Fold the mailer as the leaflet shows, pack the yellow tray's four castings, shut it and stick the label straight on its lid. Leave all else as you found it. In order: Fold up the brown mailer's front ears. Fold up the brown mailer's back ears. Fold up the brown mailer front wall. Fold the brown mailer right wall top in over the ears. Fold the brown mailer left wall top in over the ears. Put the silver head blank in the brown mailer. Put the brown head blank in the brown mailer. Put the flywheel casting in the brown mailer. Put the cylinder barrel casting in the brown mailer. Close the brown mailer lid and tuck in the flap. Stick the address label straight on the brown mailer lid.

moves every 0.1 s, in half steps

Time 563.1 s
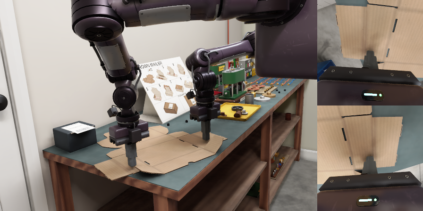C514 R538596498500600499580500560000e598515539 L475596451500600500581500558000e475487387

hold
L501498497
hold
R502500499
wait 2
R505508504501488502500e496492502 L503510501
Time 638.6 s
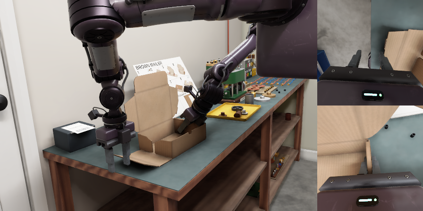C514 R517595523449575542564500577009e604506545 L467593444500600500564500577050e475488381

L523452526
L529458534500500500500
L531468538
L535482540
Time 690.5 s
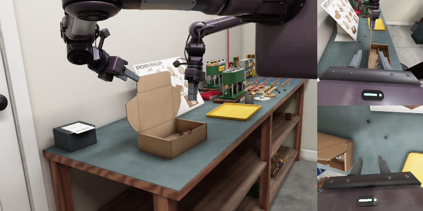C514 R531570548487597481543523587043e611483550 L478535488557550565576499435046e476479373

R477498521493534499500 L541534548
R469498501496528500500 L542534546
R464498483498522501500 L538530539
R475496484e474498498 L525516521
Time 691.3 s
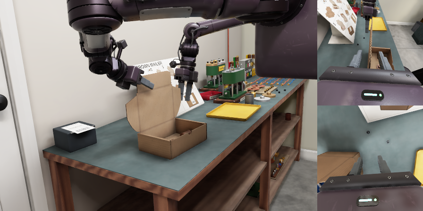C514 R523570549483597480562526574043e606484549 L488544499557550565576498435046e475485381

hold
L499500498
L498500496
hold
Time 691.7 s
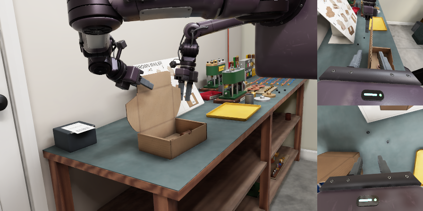C514 R523570549483597480562526574043e606484549 L487544499557550565576498435046e475485381

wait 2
R502498499500500500540 L502498499500500500460
R502498499500500500540 L502498499500500500460
R503498496500500500540 L501498497500500500460
R503498496500500500540
R502498499500500500540 L504498498500500500460
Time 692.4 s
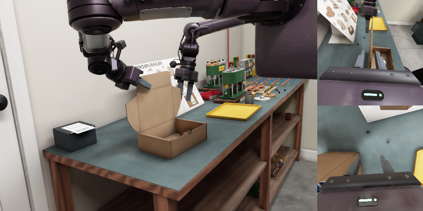C514 R523570549483597480562526574063e606484549 L487544499557550565576498435020e475485381

R502500499500500500540 L504498498
R502500499500500500530
hold
hold
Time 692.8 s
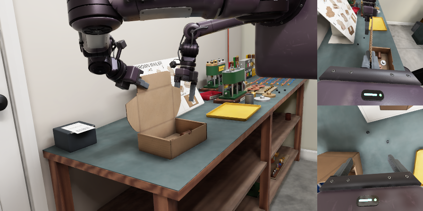C514 R523570549483597480562526574100e605485549 L487544499557550565576498435002e475485381

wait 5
R501498497
hold
hold
hold
R506498495 L503502496511500512500
R511498492 L504506495522500525500e504502478
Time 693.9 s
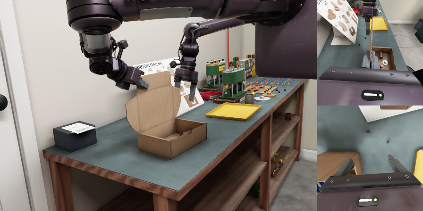C514 R523570548483597480562526574100e606485549 L487544499553550568576507435002e475485380

R513496491 L508508494524500528500
R513498491 L506508495525500530500
R513500491 L504508495527500529500
R511500487 L503508496525498530500
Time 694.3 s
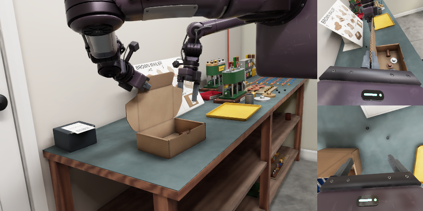C514 R526570546483597480562526574100e609485549 L489544498543547577571535438002e476485373

R512498485 L503508496527498529500
R513498482 L503510496527498529500
R513498477 L503510496527496529500e505512484
R511498474 L503510496525496530500
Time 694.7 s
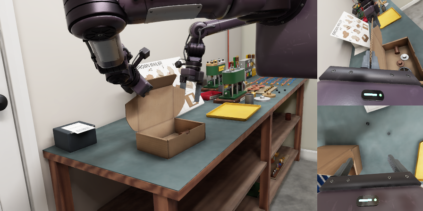C514 R529570543483597481563525574100e612485550 L489545497534540585559561448002e478487368

R507498471 L501510497524496528500
R507498469 L501510497525496530500
R502496470 L501510497527496529500
R499496469 L501510497524496528500
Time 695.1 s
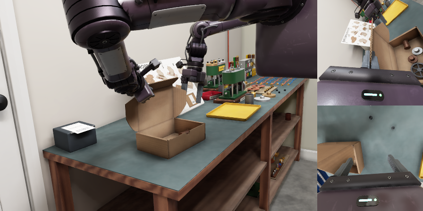C514 R529570537483597481563525574100e613485550 L490546497526529592544581462002e479490364

R494498467 L502510499524498528500
R489498470 L502510499525498530500
R486498473 L502510499525498530500e499522512
R488500477 L502510499524498528500e499522514
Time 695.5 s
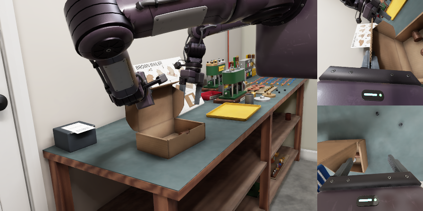C514 R527570531483597481563525574099e610486550 L490547496521516596524595479002e480494364

R505518479500500500500 L502510499524498528500e499526516
R520540483502500499500 L502510499524498528500e500528521
R520552492 L503510501524498528500
R508550498 L501510502524498528500
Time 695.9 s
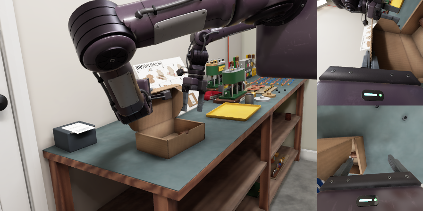C514 R529579529484597481563525574100e611489549 L490548496519502598502600498002e480499367

R500544500e485512497 L501510502525498530500
R502536499 L500510500525498530500
R502528499 L500508500524498528500
R502524499 L503508501524500528500
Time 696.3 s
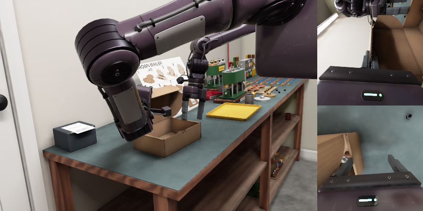C514 R529586528483597481563525574100e610492549 L490550496519487597480597517002e480506371

R503522501 L503508501525500530500
R504526500 L504506503523500526500
R505526502 L502504504513500516500
L500502504505500506500
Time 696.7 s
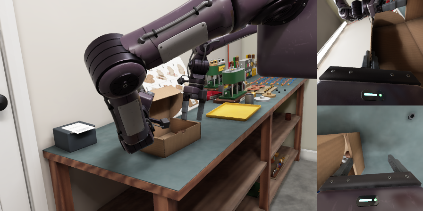C514 R529586528481596479562529573100e611493549 L490550496522478595466589529002e482512376

hold
hold
R507506501 L504502503495500494500
R510488506 L505502502489500488500
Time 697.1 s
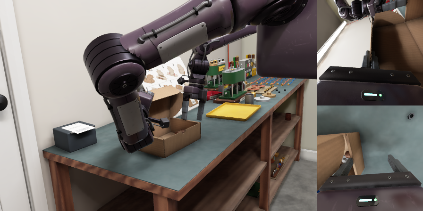C514 R529586529482596479562528573100e611493549 L490550496522479595468591527002e482512376

R528472524506500495500 L506502499488500486500e495484494
R544460545502500499500 L507502496489500488500
R538454559 L507504496493500490500
R515452562
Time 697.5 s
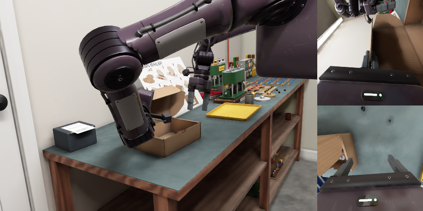C514 R536577539483596480563526573100e618489550 L491550496520483597475594522002e481509374

R475456552
R447468532e442484497
R452482503e449486493
R471492479
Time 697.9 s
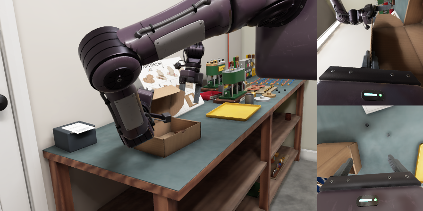C514 R527572544483597480563526573100e611485550 L490550496520483597475594522002e481509374

R491498466 L503504496
R500502462
R498504462
R491502462
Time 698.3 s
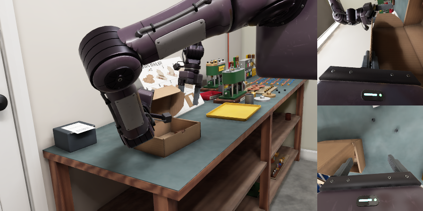C514 R526572536483597481563526573100e610486549 L490550496520483597475594522002e481509374

R486502465
R484504470
R494516485502500499500
R504532495
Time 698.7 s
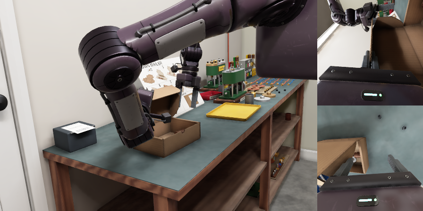C514 R523574532483597481563525573100e607487549 L490550496520483597475594522002e481509374

R507540501501500497500
R505544502
R502540499
R502534499
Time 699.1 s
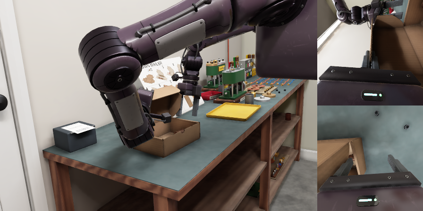C514 R524583532484597481563525573100e605492548 L490550496520483597475594522002e481509373

R500526500e491508496
R502524499e489502497
R502522499e489506497
R504526500
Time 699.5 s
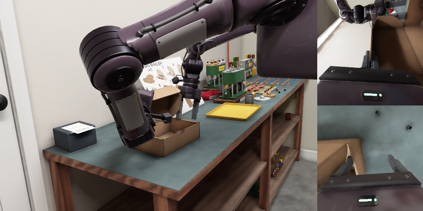C514 R523586532482596480563527573100e605492548 L490550496520483597475594521002e481509374

R504526500
R504526500506500495500
hold
hold
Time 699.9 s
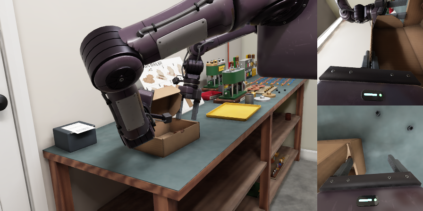C514 R523586532481596479562529573100e606493548 L490550495520483597475594521002e481509374

L504502503496502497540
L504500503495502496540
L505500502495500494540
L505498502495500494540
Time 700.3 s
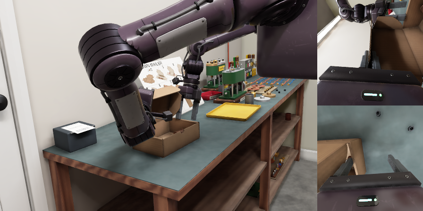C514 R523586532480596479562529573100e606493548 L491550495519486597478596518015e481508373

L503496501495502494540
L499496498492502493528
L492494481484500491500
L487492462475498486500
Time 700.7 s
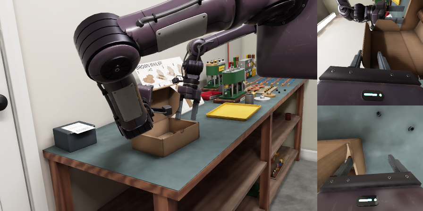C514 R523586532480596478562529573100e606493548 L490549493518495598485598508048e480504369

L484490452470498486500
L484490452468498487500
L484490457467498485500
L483490464467498485500
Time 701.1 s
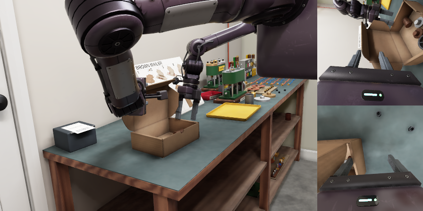C514 R523586532480596479562529573100e606493548 L486547482517517597496599484050e483493354

L480490474470500486500
L474492484470500486500
L469492493467500485500e498468496
L466490500467498485500
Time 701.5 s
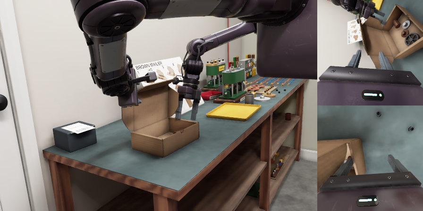C514 R523586532481596479562529573100e605493548 L480545479519537591507592461050e485486349

L466490504468498487500
L469490505471498488500
L481494503483500493500
L494498501495500498500
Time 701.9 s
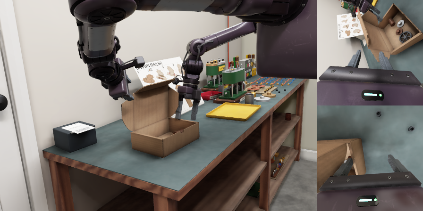C514 R523586532480596479562529573100e606493548 L474543480521550584513583446050e483482353

hold
L502500499500500500500
L497500504497500499500
L475504518486500494500
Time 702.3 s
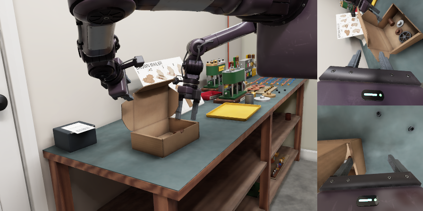C514 R523586532480596479562529573100e606493548 L473543480522552582514582444050e483481354

L451508531476498488500
L443508537470498486500
L446510535468498487500
L459520529468498487500
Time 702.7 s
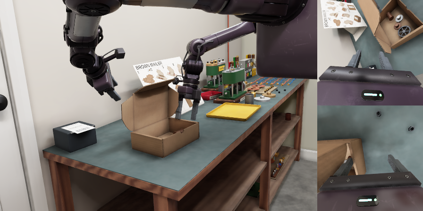C514 R523586532480596479562529573100e606493548 L461546488527567569523565428050e477477371

L474532523470498486500
L491546516470498486500e493488590
L504558512468498487500
L509562509469498489500
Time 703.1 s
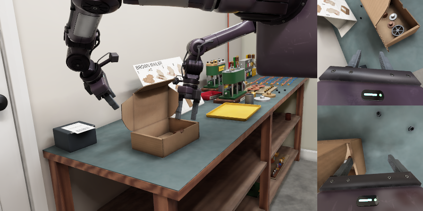C514 R523586532480596479562529573100e606493548 L460557491534578552530544415050e475475390

L512560505471498488500
L515536494483498493500
L518512484495500498500
L525504478
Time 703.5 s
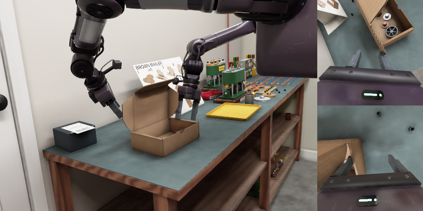C514 R523586532480596478562529573100e606493548 L463564490537582544532533411050e476477397

L534504482
L540506486
L544506493
L547508500
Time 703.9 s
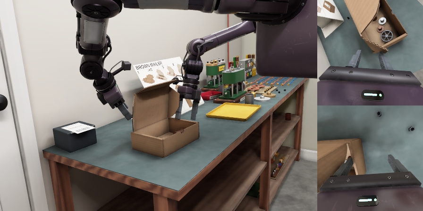C514 R523586532480596479561529573100e606493548 L471565487537582544532533411050e475477391

L546510505
L539508513
L532506517502502499500
L528510510505512506500
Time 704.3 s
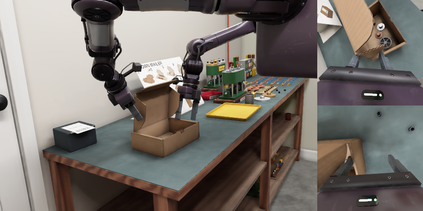C514 R523586532480596479562529573100e606493548 L479567489537582544530534411051e475478391

L524514499511524512500
L522518495515530515500
L522522495513530516500
L520522499513530516500e502496512
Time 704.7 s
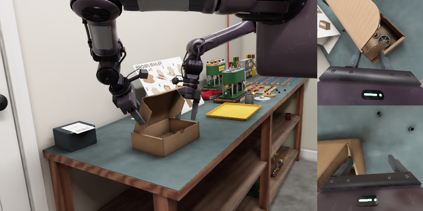C514 R523586532481596479562529573100e606492548 L482570488536582545507546411051e475478390

L519524501513532516497
L515524503511532517496
L514522504511532517500
L512522505511532517500
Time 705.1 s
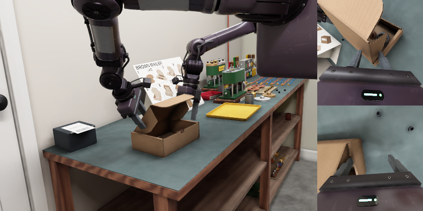C514 R523586532481596479562529573100e606493548 L484573488537582544480554418047e475477392

L510520506513530516503
L507518505513530516500
R509524500 L505518504511532517500e499516512
L501520506511530517500e501516515
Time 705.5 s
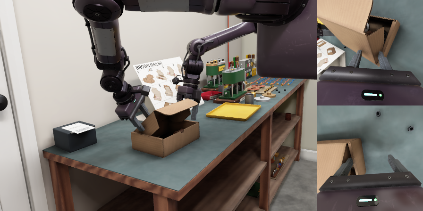C514 R523586532480596479562529573100e606493548 L485575489538582544457558431050e475478393

L499522507510524515500
L500524504506516511500
L501526502
L500524500
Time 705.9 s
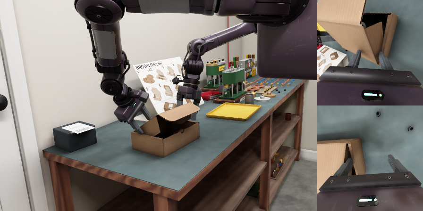C514 R523586532480596479562529573100e606493548 L484578489537581544447558438050e475479395

L502520499
hold
hold
hold
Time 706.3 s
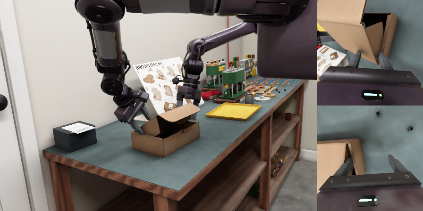C514 R523586532480596479562529573100e606493548 L484578489537582544447558438050e475479395

R521486514511494494460
R535450524514486497460
R537428505518480504460
R539430475519476506500
